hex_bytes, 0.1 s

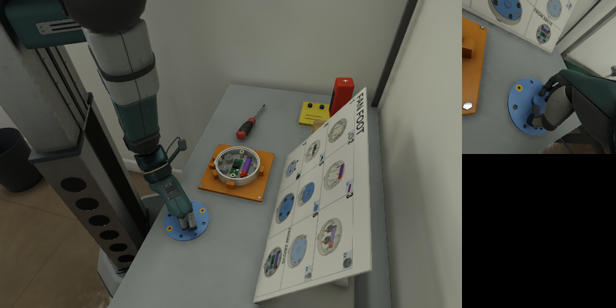R -149 630 388, 0 100 0, 53 0 -85, 14, tips 17 27 107, 18 68 108, 6 44 74. Base. Camera 632, -4 71 70, 100 5 0

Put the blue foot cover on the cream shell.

800800800800800800E6C80183E8008007C57FA800800800800800800
